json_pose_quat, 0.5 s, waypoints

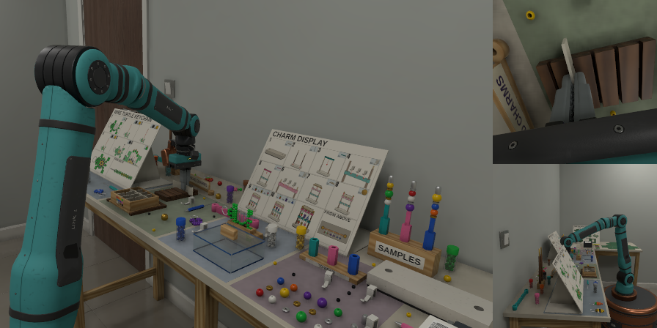R 663 275 837, 0 0 -100, -100 9 0, 2. Base. Camera -167 -714 1233, 74 63 -23, 65 -76 5
{"arm": {"position": [0.663, 0.275, 0.837], "rotation": [0.001, 0.675, -0.737, 0.000], "gripper": 0.002}, "base": [0.000, 0.000, 0.000]}

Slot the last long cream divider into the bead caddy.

{"arm": {"position": [0.633, 0.277, 0.896], "rotation": [0.001, 0.675, -0.738, -0.001], "gripper": 0.000}}
